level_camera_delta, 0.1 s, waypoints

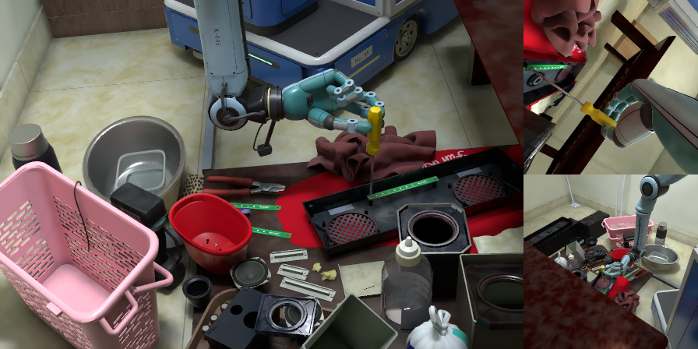R 118 776 1031, 74 -2 -68, 68 3 74, 16, tips 18 39 147, 29 74 149, 7 74 149, -12 51 66, -26 49 61. Camera 1002, -6 65 76, 100 10 0

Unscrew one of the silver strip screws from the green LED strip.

R499502498500457501485t507530489i497481493m500487493r500500500l501499501
